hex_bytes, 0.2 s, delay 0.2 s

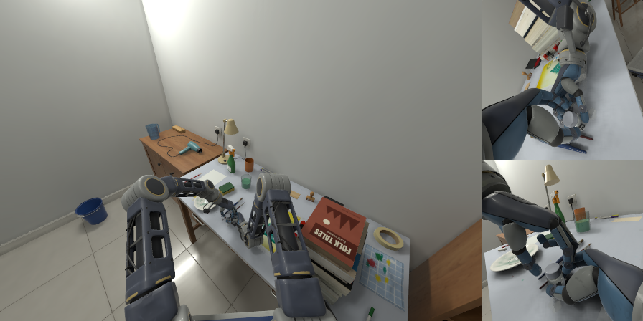R -67 778 574, -83 45 32, 36 0 93, 21, tips 13 21 105, 19 55 105, 6 55 105, -8 34 49. L -72 749 573, 0 100 0, -100 0 -2, 34, tips 13 -16 104, 20 -63 105, 5 -62 105, -8 -34 55. Camera 794, 0 56 83, 100 0 0

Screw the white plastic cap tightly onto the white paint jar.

800800800800800800EC480B8267ED8067E87F37FC7ED7F3800800800800800800800800800958800800800800800800800800800800800800
